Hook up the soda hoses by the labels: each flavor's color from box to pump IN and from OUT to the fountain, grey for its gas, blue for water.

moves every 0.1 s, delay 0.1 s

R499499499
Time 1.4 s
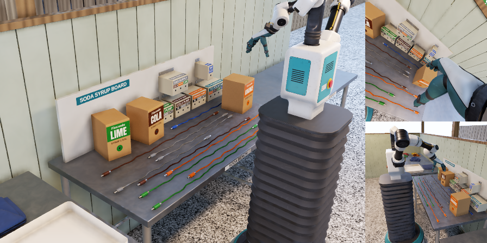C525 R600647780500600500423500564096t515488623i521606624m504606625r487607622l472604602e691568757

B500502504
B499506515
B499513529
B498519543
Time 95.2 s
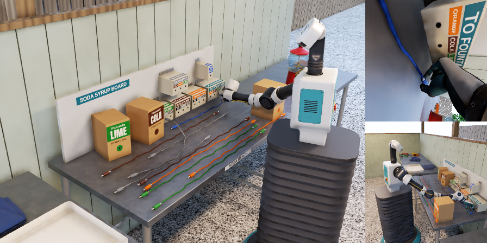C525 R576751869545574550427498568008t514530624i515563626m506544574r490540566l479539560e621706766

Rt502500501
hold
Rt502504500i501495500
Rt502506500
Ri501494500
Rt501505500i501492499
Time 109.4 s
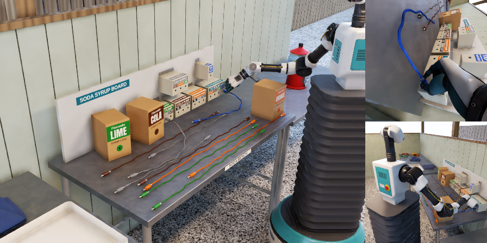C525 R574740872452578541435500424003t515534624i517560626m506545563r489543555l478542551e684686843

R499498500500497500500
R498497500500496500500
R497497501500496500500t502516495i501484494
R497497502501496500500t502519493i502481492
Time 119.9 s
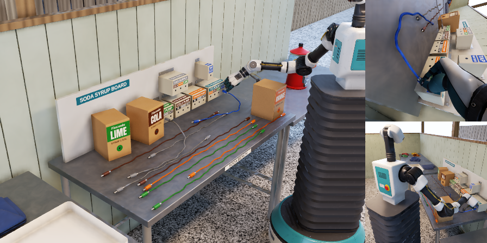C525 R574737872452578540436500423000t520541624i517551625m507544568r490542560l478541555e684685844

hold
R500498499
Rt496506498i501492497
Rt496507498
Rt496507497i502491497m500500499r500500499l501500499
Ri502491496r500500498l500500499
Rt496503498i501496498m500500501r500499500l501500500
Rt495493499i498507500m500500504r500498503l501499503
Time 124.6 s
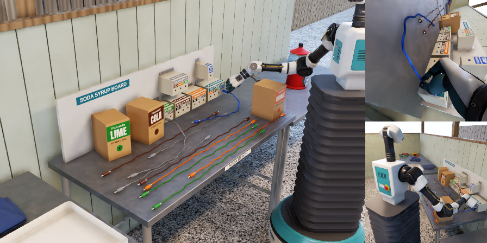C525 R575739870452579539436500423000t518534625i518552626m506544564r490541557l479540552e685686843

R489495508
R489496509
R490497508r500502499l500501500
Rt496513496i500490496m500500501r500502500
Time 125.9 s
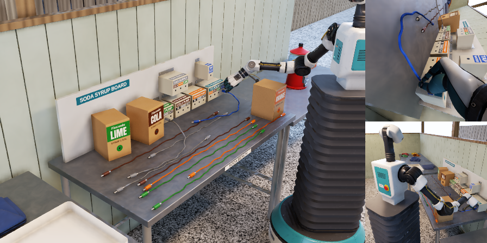C525 R573738871452579539436499423000t520534625i517550625m506544567r490541560l478540554e681685842

hold
R498499502t496512497i501493498m500500501r500500501l501500501
R503499498t495506498i499501500m500499503r500500502l501499502
R503499498t495498499i498511501m500500505r500499505l501498503
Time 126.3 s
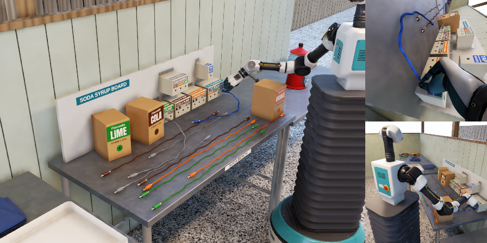C525 R573738871452578539436500423000t519534625i517550625m506544568r490541560l478540555e683686843

R502498498t497494499i498517501m500500506r500499505l500498503
R502494497i498518500m500500504r500499503
R504490495t499495499i499511497r500500502l500500502
R508484493t500498500i500503499
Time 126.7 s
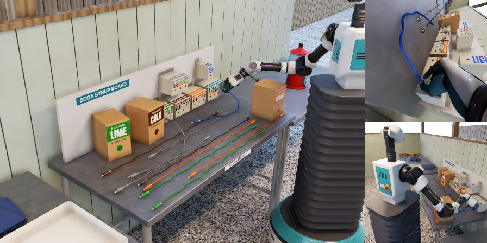C525 R574737871452578540436500423010t515529624i515565626m506544574r490540565l478538558e686686844

R510477491i500498500
R509464492l500501501
R507451494t500501500
R506444494
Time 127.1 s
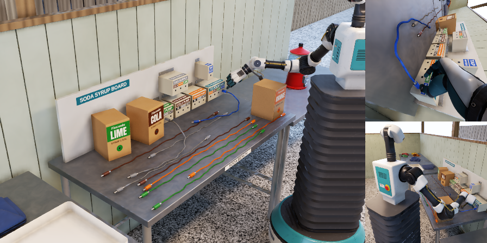C525 R577725868451578540436500423011t515528624i515565625m506544574r490540566l478539559e693682850

R506443494
R506443494
R506444494
R506444494
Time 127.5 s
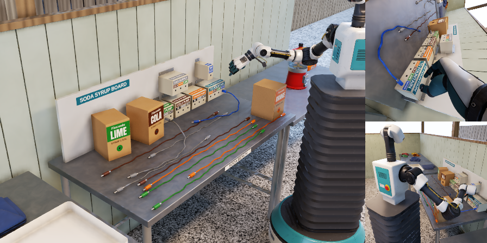C525 R580701866451578540436500423010t515529624i515565625m506544574r490540566l478539560e696668862

R505448495
R503467496
R501487497
hold
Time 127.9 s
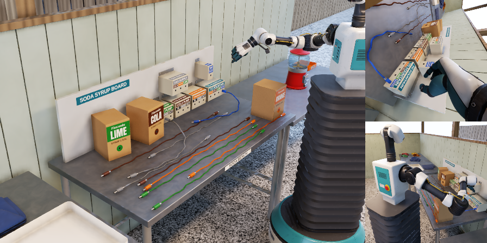C525 R582684864452578540436500423010t515529624i515565625m506544574r490540566l478539560e698655870

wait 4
R500499499
hold
hold
hold
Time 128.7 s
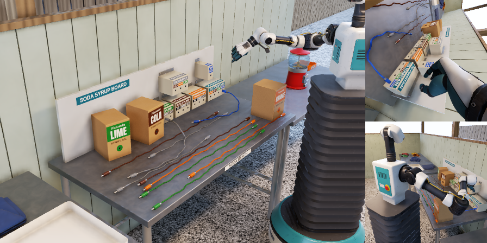C525 R582684864451578540436500423010t515529624i515565625m506544574r490540566l478539560e698656869

B501502500
B505507498
B510514496
B515521495
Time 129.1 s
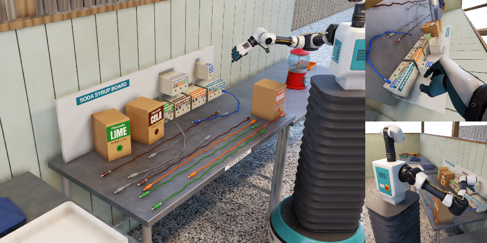C525 R581684863452578540436499423010t515529624i515565625m506544574r490540566l478539560e696656866

B520528494
B525534492
R497499498 B529540490
B532545488
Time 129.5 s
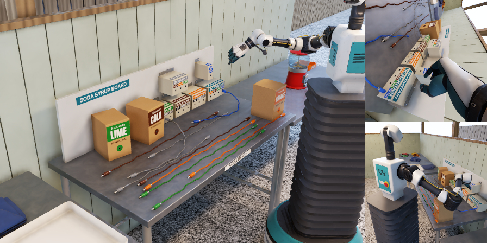C525 R573684850452578541434500425010t515529624i515565625m506544574r490540566l478539560e688657852

B535549488
B538552487
B540555486
B540556486
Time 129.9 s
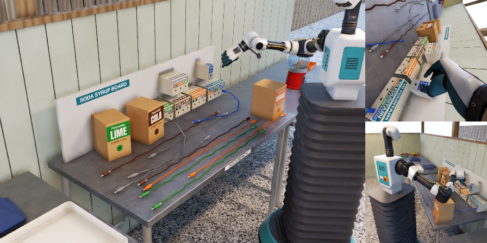C525 R561684833454578543431500428010t515529624i515565625m506544574r490540566l478539560e677656830

B541557486
B541556486
B540555486
B537551487
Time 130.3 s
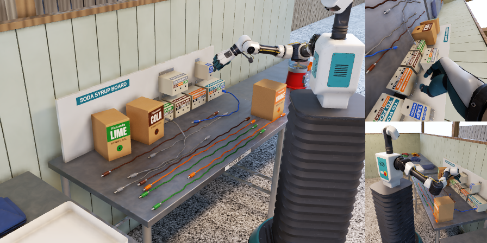C525 R547684815456578545428500431010t515529624i515565625m506544574r490540566l478539560e663656807

B535549488
B531544489
B528539491
B524533492
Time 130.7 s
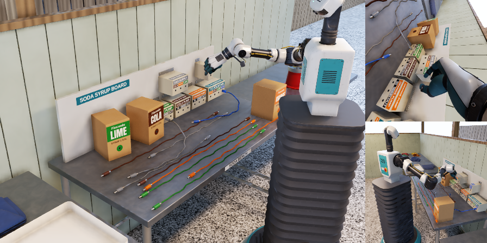C525 R535684801458578547426500433010t515529624i515565625m506544574r490540566l478539560e651656789

B519527493
B514521495
B509513497
B505506498
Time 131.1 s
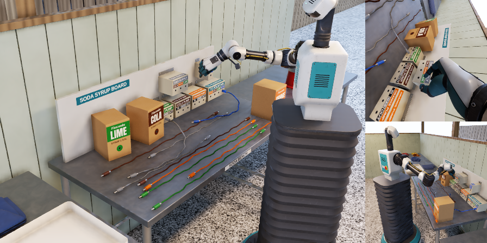C525 R529684794459578547425500434010t515529624i515565625m506544574r490540566l478539560e645655781

hold
hold
hold
hold
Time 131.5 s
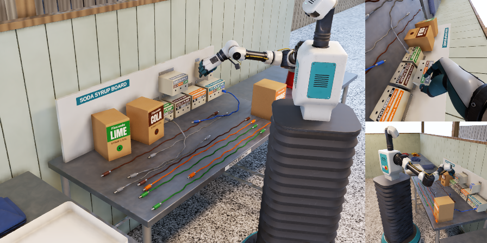C525 R530685795459578547425500434010t515529624i515565625m506544574r490540566l478539560e645656780

hold
hold
hold
hold
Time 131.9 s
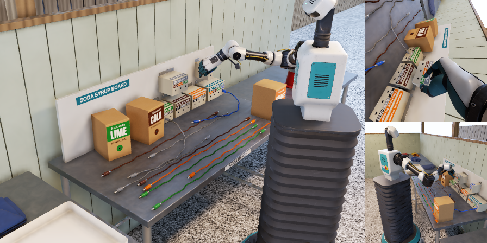C525 R529684794459578547425500434010t515529624i515565625m506544574r490540566l478539560e645656780

R500505499495506501500
R500511498490512502500
R500515497488515502500
R500515498488515502500
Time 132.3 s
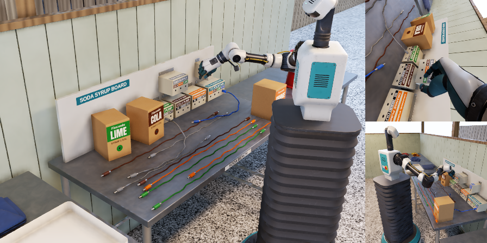C525 R529688794462581544418492444010t515529624i515565625m506544574r490540566l478539560e645659779

R501515498488515502500
R501514498488515502500
R500514498488515502500
R500514498488515502500
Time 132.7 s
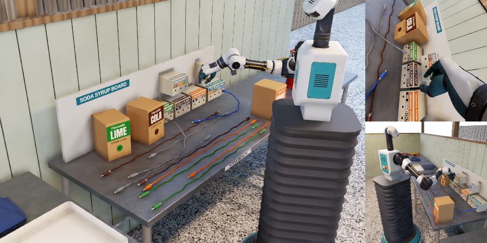C525 R530696793470589535407480469010t515529624i515565625m506544574r490540566l478539560e645668774

R501514498488515502500
R501515499488515502500
R501515499489515502500
R501514498488515502500
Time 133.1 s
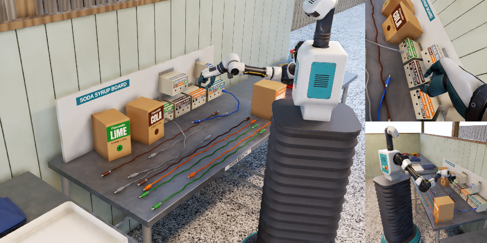C525 R530703792473593525404474494010t515529624i515565625m506544574r490540566l478539560e644675769

R501514498488515502500
R501515499488515502500
R501515499489515502500
R501515499489515502500
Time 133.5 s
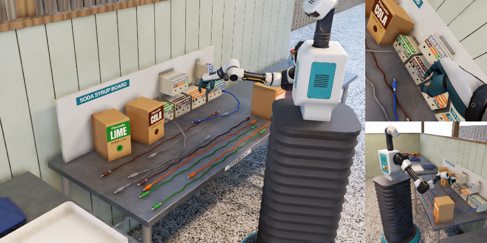C525 R531710792475596513406473521010t515529624i515565625m506544574r490540566l478539560e644681764

R501514498488514502500
R501514498488515502500
R501515499488515502500
R501515499488515502500
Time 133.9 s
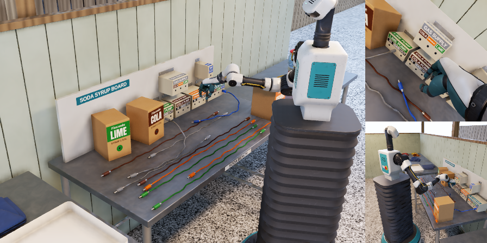C525 R531717791473596501414476546010t515529624i515565625m506544574r490540566l478539560e643686759

R501515499488515502500
R501515499488515502500
R502515499489514502500
R502515499489515502500
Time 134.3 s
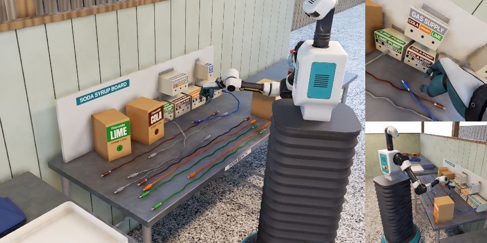C525 R532723791470595491426482564010t515529624i515565625m506544574r490540566l478539560e641688756

R502516499488515502500
R501515499488515502500
R501515499488515502500
R501515499489514502500
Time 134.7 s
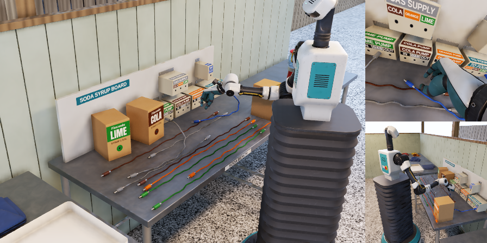C525 R532730791464592482443494582010t515529624i515565625m506544574r490540566l478539560e640691751

R501516499491511502500
R501517499494507501500
R501516499
R500512499500501500500
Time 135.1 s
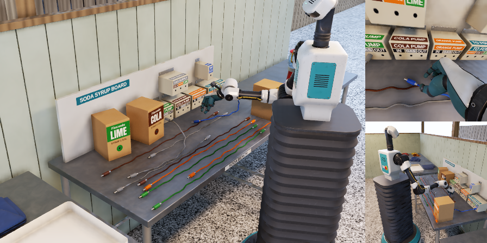C525 R532739790459588477455503589010t515529624i515565625m506544574r490540566l478539560e638694747

R500506499
hold
hold
R492501495500502500500t500499500i500501500
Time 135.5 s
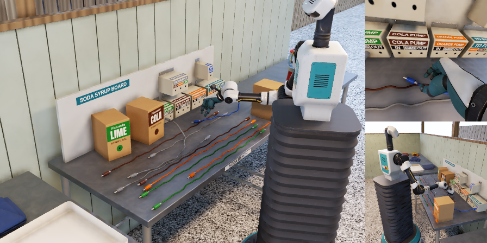C525 R532741790459588477455503589010t515529624i515565625m506544574r490540566l478539560e637694746

R483505491500505500500
R479508488500506500500
R480508488500506500500
R482509489
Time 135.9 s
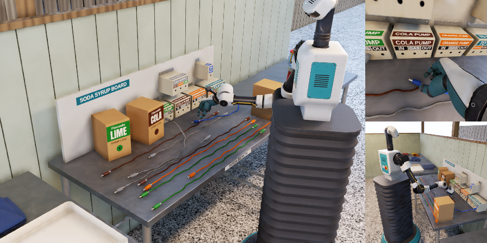C525 R524744786457588480462503592012t515528624i515566625m506544574r490540566l478539560e628697739

R485509491
R491509494
R496508497
R499507498
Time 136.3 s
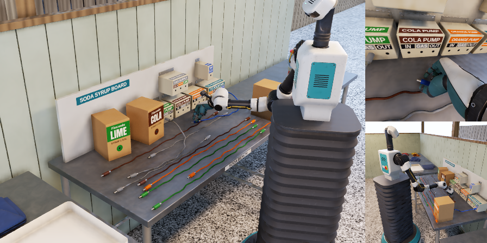C525 R520749784457588480463503593012t515528624i515566625m506544574r490540566l478539560e622698735

R501505499
R504502500
R507500502
R508499503
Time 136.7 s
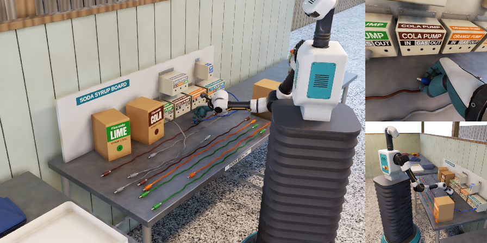C525 R521751785457588480463503593012t515528624i515566625m506544574r490540566l478539560e623698735

R508499502
R506501501
R503502500t499500500i499500500
hold
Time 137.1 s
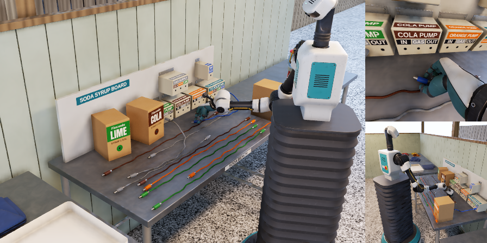C525 R523751785457588480463502593012t516528624i515565625m506544574r490540566l478539560e625698736

R501502499
hold
Rt498501500
Rt499506500i500496500
hold
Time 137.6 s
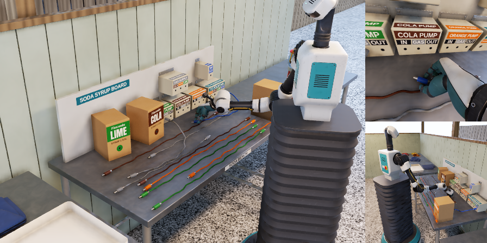C525 R523751785457588480463502593011t515528625i515565625m506544574r490540566l478539560e625698736

Ri500495500
Rt500505500i500495500
Rt500505500i501495500
Rt500505498i501495498
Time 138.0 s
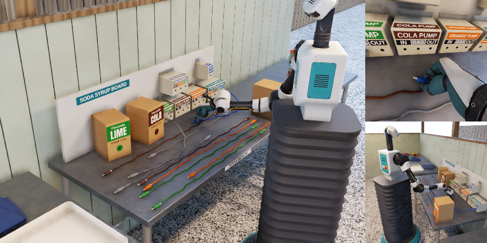C525 R523751786457588481463502593004t515533625i515562626m506544574r490540566l478539560e625698736

Rt502515494i503484494m500500498r500500498l501500498
Rt502525489i504474488m500500497r500500497
Rt503529487i505472487m500500497l501500497
Rm500500497r500500497
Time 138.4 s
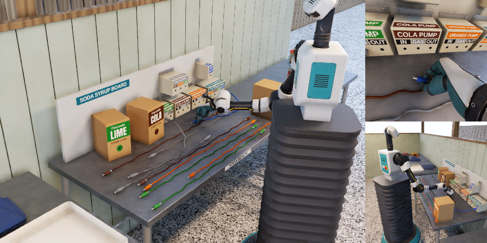C525 R523751785457588480463503593001t516535624i518559625m506544571r490540564l479539558e625698736

Rm500500497r500500497l501500497
R501502499m500500497r500500497
Rt504527488m500500497r500500497l500500498
Rm500500497r500500497l500500498
R502498499500501499500
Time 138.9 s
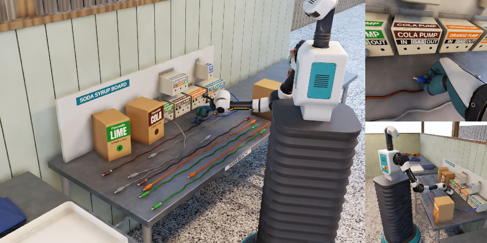C525 R523751785457588480463502593001t515535624i516559625m507544567r490540560l479539554e624698736

R502479500500504499500m500500497r500501497l500501498
R502456502501508500500
R504443506501513500500t504525490i505475489m500500497
R509444510500517500500t504527488i505473487m500501498r499501499l500501499
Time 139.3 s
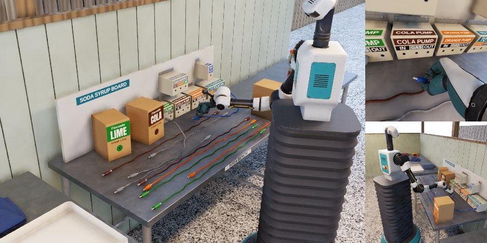C525 R524740787456588485471502596001t515535624i516559625m507544564r490541557l479540552e627698738

R515450518500519500500
R522456526501520499500r500501499l500501499
R528465531501519499500r500502499
R532471535500519500500
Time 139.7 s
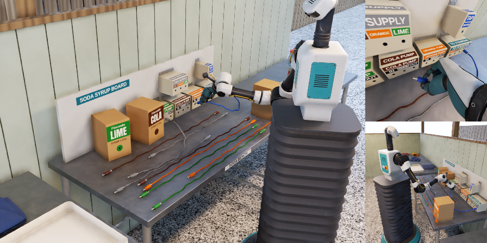C525 R531720796453588498498502600002t515535624i517559625m507545563r490542556l478541551e629694746

R534476536500520500500
R534477537501520500500t504524490i504476489
R534479536501519499500t504526489i504474488
R534479536501519499500t504524490i505476489
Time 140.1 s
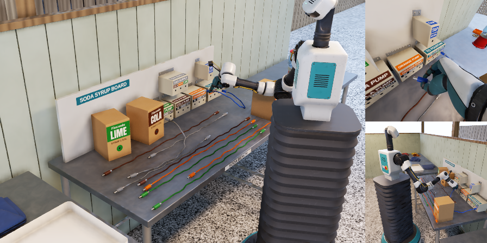C525 R545711813455588512527501596002t515535624i516560625m507545563r490543556l478541551e637685759

R534479537500520500500t503516494i503483494
R531480538500520500500t502512496i502488496
R519484539501518499500
R506491536501516499500
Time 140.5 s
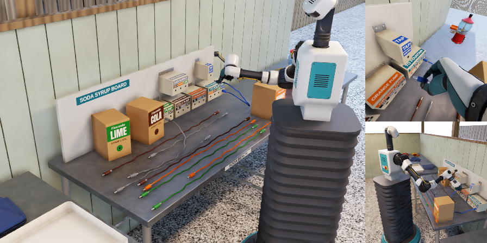C525 R559703830460588524553501585003t516535624i516560625m507545563r490543556l478541551e638675769

R493498526500511500500t502514496i502486495
R484502517t502517494i503483493
R484503510501501499500t503520492i504480492
R488501507t503523491i504478491
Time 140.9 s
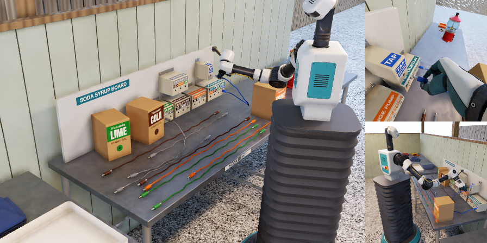C525 R556703841463588529564501577003t516534624i516559625m507545563r490543556l478541551e624677765

Rt502521492i503480492
R499498500t501512496i500488496
hold
hold
